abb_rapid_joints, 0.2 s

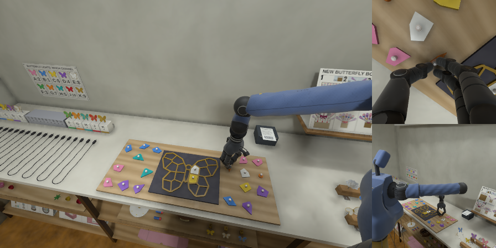R joints 94 63 -117 112 -67 -7 34, 634 -434 40, 0 1 -100, -24 97 1, 2, tips 0 -13 176, 15 13 178, -15 9 177. Torso joints 777. Head -17 38. Camera 138 -34 785, 75 -23 -62, -29 -96 0
MoveAbsJ [94.1,62.6,-116.7,112.2,-67.4,-7.0,33.9], vmax, fine, tool0;
g_MoveTo 1.5;
Set_thumb [0.0,-12.9,176.3];
Set_index [15.2,13.4,178.2];
Set_middle [-15.2,8.7,177.0];
Set_torso [777.1];
Set_head [-17.1,38.3];

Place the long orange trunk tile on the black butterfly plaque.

MoveAbsJ [94.1,62.6,-116.7,112.3,-67.5,-7.0,33.9], vmax, fine, tool0;
g_MoveTo 0.0;
Set_thumb [0.0,-10.6,175.5];
Set_index [15.2,10.5,177.3];
Set_middle [-15.2,8.5,177.0];
